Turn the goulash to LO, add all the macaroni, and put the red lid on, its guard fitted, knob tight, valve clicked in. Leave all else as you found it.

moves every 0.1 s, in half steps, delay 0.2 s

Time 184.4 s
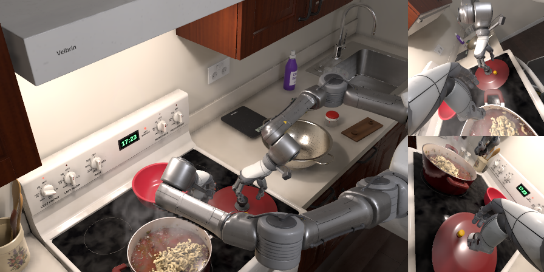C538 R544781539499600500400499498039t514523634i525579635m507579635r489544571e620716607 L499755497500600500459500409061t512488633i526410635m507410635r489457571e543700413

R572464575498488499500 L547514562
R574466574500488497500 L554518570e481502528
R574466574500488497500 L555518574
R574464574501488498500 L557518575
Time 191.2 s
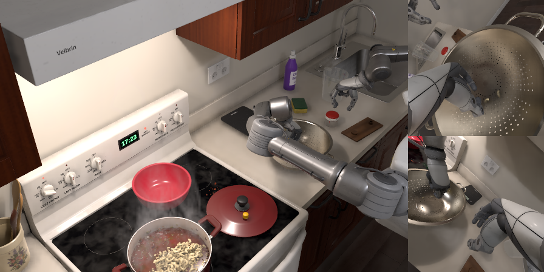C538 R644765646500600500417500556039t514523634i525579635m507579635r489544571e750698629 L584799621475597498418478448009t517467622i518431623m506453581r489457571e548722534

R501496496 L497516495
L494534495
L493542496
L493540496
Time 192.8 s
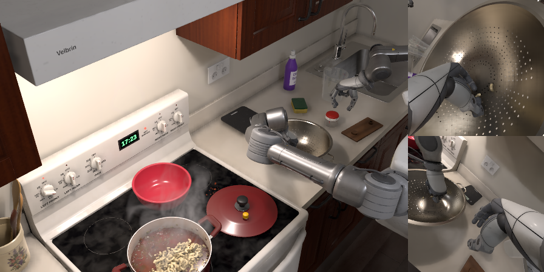C538 R644765646500600500417500556039t514523634i525579635m507579635r489544571e751698629 L582811621475597498418478448009t517467622i518431623m506453581r489457571e549730534

L500498497
hold
hold
hold
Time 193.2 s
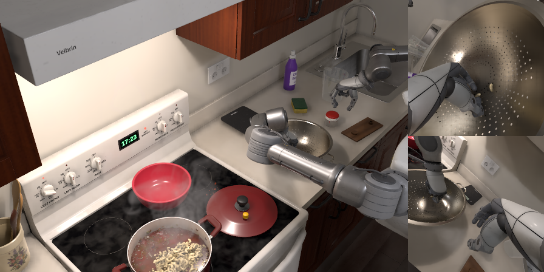C538 R644765646500600500417500556039t514523634i525579635m507579635r489544571e751698629 L582812621475597498418478448009t517467622i518431623m506453581r489457571e549730534

Lt500496500i500503500
Lt501495500i501505500
Lt501495500
Lt501495500i501505500
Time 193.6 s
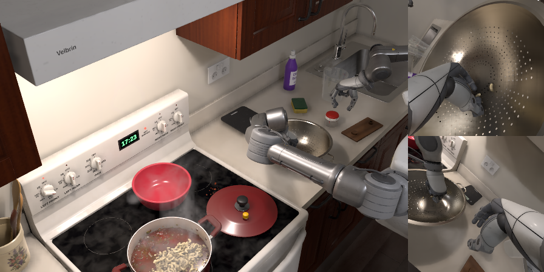C538 R644765646500600500417500556039t514523634i525579635m507579635r489544571e751698629 L582812621475597498418478448005t517464622i518433624m506453580r489457571e549730534

Lt501495500i500505500
Lt501495500i500505500
Lt501495500i500505500
Lt501496500i501505500
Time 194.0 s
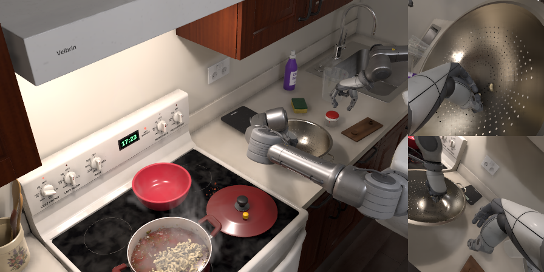C538 R644765646500600500417500556039t514523634i525579635m507579635r489544571e751698629 L582812621475597498418478448000t518458622i519439624m506453580r489457571e549730534

Lt501495500i501505500
Lt501495500i501505499
Lt501495500i501506498
Lt500497499i500505498m500500499r500500499
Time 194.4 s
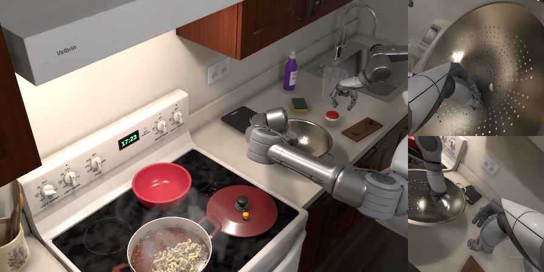C538 R644765646500600500417500556039t514523634i525579635m507579635r489544571e751698629 L582812621475597498418478448000t519454623i520443625m506453580r489457571e549730534

Lt501494497i501507496m500500497r500500497
L500500497t501494497i501507496m500500496r500500497
Lr500500497
Lm500500497r500500497
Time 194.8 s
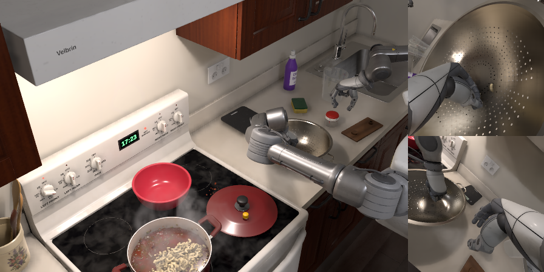C538 R644765646500600500417500556039t514523634i525579635m507579635r489544571e751698629 L582812621475597498418478448000t519454623i520443625m506453577r489457569e549730534

Lm500500497r500500497
Lm500500497r500499497
Lt501496498i501506496r500499499
Lt500502499i500500498m500500502r500500502
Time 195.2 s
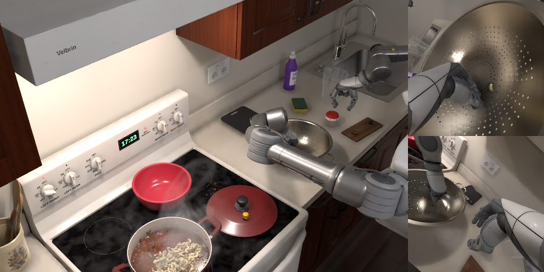C538 R644765646500600500417500556039t514523634i525579635m507579635r489544571e751698629 L582812621475597498418478448000t519453623i520443625m506453574r489456565e549730534

Lt499510500i499493499m500501504r500501505
Lt498512500i498490499m500502504r500501506
Lt498510500m500501503
Lm500500502
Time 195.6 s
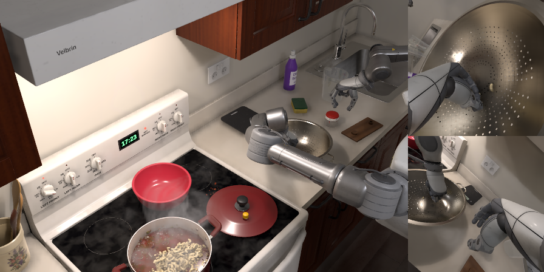C538 R644765646500600500417500556039t514523634i525579635m507579635r489544571e751698629 L582812621475597498418478448000t518462622i519437624m507454577r489457569e549730534

hold
Lm500499501
Lm500499501
Lm500499501
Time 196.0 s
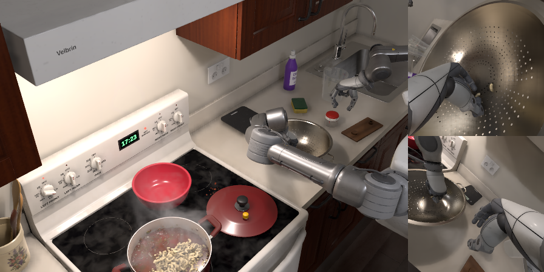C538 R644765646500600500417500556039t514523634i525579635m507579635r489544571e751698629 L582812621475597498418478448008t517467622i518432623m507454579r489457571e549730534

hold
hold
hold
L500500497
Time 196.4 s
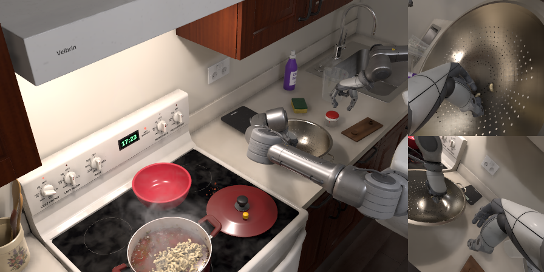C538 R644765646500600500417500556039t514523634i525579635m507579635r489544571e751698629 L582812621475597498418478448008t517467622i518432624m507454580r489457571e549730534

hold
L501502496
hold
L498500496i500500501
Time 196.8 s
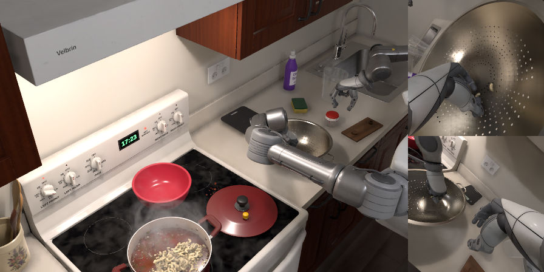C538 R644765646500600500417500556039t514523634i525579635m507579635r489544571e751698629 L582812621475597498418478448008t517467622i518432623m507454580r489457571e549730534

L498502496
hold
hold
Li499499501
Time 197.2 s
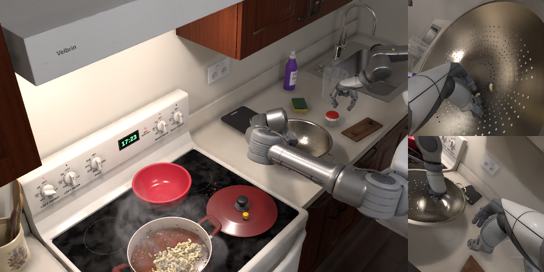C538 R644765646500600500417500556039t514523634i525579635m507579635r489544571e751698629 L582812621476597498418478448007t517467622i518433623m507453580r489457571e549731534

hold
Li499498502
hold
hold
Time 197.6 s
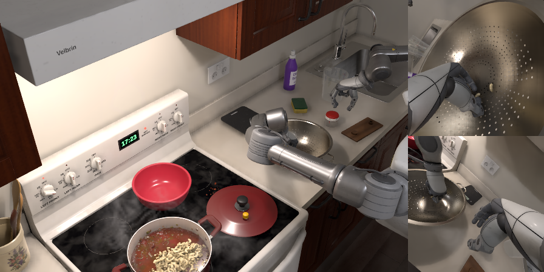C538 R644765646500600500417500556039t514523634i525579635m507579635r489544571e750698629 L582812621476597498418478448007t517467622i518433623m507453580r489457571e549731534

Lt500497500i500502501
L498502496t501495500i501504500
Li501505500
Lt501495500i501504500
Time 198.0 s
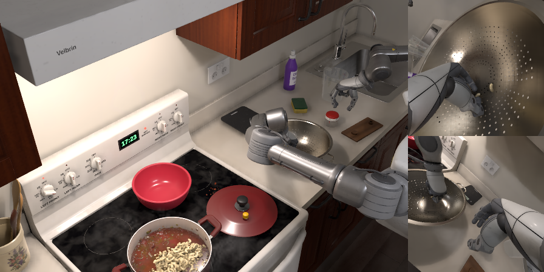C538 R644765646500600500417500556039t514523634i525579635m507579635r489544571e750698629 L582812621476597498418478448003t517464622i519436623m507453580r489457571e549731534

Lt501495500i500504501
Lt501495500i500504501
Lt501495500i500504500
Lt501495500i501505500
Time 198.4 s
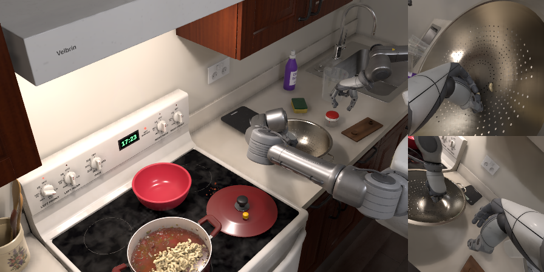C538 R644765646500600500417500556039t514523634i525579635m507579635r489544571e751698629 L582812621476597498418478448000t518458622i519441624m507453580r489457571e549731534

L500500497t501495500
Lt501495500i500504499
Lt500498499i499501499
Lt501495498i501505498m500500498r500500498
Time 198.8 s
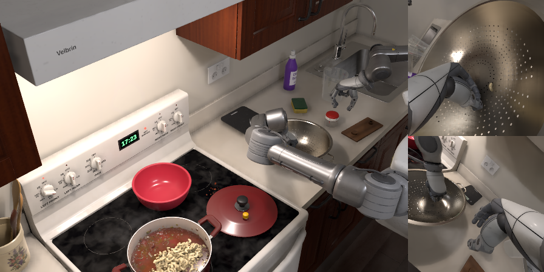C538 R644765646500600500417500556039t514523634i525579635m507579635r489544571e751698629 L582812621475597498418478448000t519455623i520444624m507453580r489457571e549731534

Lt501494497i501505498m500500497r500500497
Lm500500496r500500497
Lt501494498m500500497r500500497
Lm500500497r500500497
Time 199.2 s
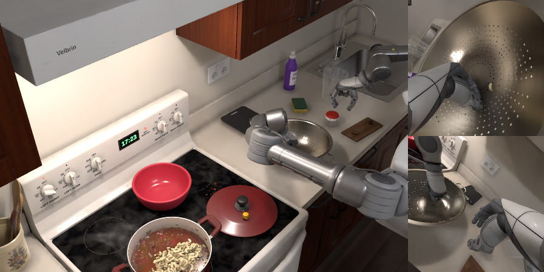C538 R644765646500600500417500556039t514523634i525579635m507579635r489544571e751698629 L582812621475597498418478448000t519455623i520445624m507453576r489457568e549731534

Lm500500497r500500497
Lm500500497r500499498
Lm500499498r500499498
L503490497r500499499
